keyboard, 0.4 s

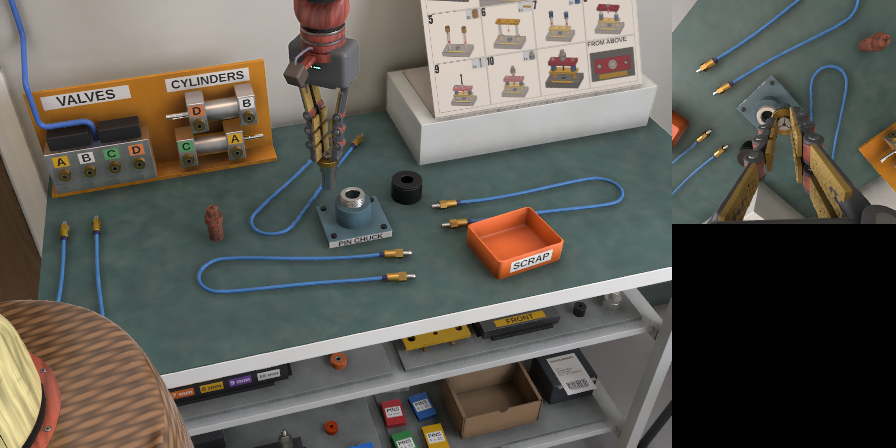R -34 636 957, 0 100 0, -90 -1 43, 16. Camera 1651, -2 64 77, 100 3 0

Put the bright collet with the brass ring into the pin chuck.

> d32 f13 w4 e2 x16
